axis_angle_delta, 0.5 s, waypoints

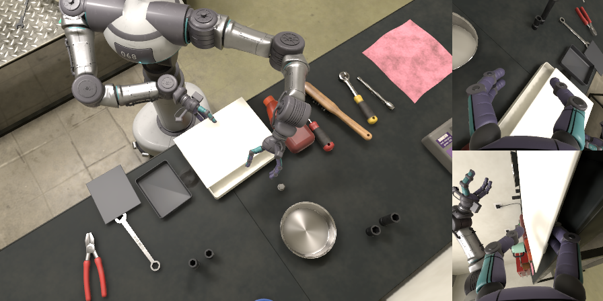R 231 248 46, 42 89 -17, -7 -16 -98, 18, tips 0 -10 96, 8 21 97, -8 18 97. L 382 407 143, 65 -28 -71, -15 -96 24, 55, tips 0 34 96, 8 -33 97, -8 -33 97. Camera 651 369 965, -34 -7 -94, -19 98 0

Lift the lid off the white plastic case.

right position: 0.0 0.0 0.0; gripper: 0.0; thumb: 0.0 1.9 -0.9; index: 0.0 -1.5 -0.4; middle: 0.0 -1.4 -0.4
left gripper: 5.6; thumb: 0.0 0.0 0.0; index: 0.0 -0.1 0.0; middle: 0.0 0.0 0.0
